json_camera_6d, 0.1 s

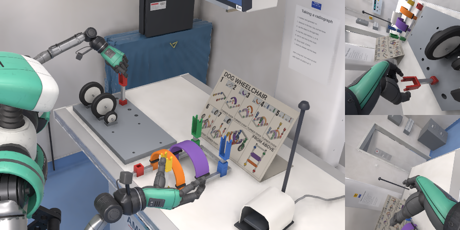R 26 148 1143, 43 -54 72, 88 43 -20, 96, tips 15 -12 123, 21 106 124, 4 106 125, -13 107 122, -28 104 102. L -230 -188 1965, 33 55 77, -71 -40 58, 31, tips 15 -15 124, 15 -78 125, 6 -43 74, -10 -40 66, -21 -39 60. Base. Camera 1066, 5 -85 -52
{"right": {"position": [0.026, 0.148, 1.143], "rotation": [0.199, -0.723, -0.662, 0.881, 0.427, -0.202], "gripper": 0.096, "thumb": [0.015, -0.012, 0.123], "index": [0.021, 0.106, 0.124], "middle": [0.004, 0.106, 0.125], "ring": [-0.013, 0.107, 0.122], "little": [-0.028, 0.104, 0.102]}, "left": {"position": [-0.230, -0.188, 1.965], "rotation": [-0.624, 0.738, -0.257, -0.710, -0.398, 0.582], "gripper": 0.031, "thumb": [0.015, -0.015, 0.124], "index": [0.015, -0.078, 0.125], "middle": [0.006, -0.043, 0.074], "ring": [-0.010, -0.040, 0.066], "little": [-0.021, -0.039, 0.060]}, "base": [0.000, 0.000, 0.000]}

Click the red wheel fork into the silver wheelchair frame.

{"right": {"position": [0.026, 0.148, 1.143], "rotation": [0.199, -0.722, -0.662, 0.881, 0.427, -0.202], "gripper": 0.096, "thumb": [0.015, -0.012, 0.123], "index": [0.021, 0.106, 0.124], "middle": [0.004, 0.106, 0.125], "ring": [-0.013, 0.107, 0.122], "little": [-0.028, 0.104, 0.102]}, "left": {"position": [-0.228, -0.184, 1.971], "rotation": [-0.623, 0.740, -0.254, -0.710, -0.398, 0.581], "gripper": 0.031, "thumb": [0.015, -0.014, 0.124], "index": [0.016, -0.079, 0.125], "middle": [0.006, -0.044, 0.074], "ring": [-0.010, -0.041, 0.066], "little": [-0.021, -0.039, 0.060]}, "base": [0.000, 0.000, 0.000]}
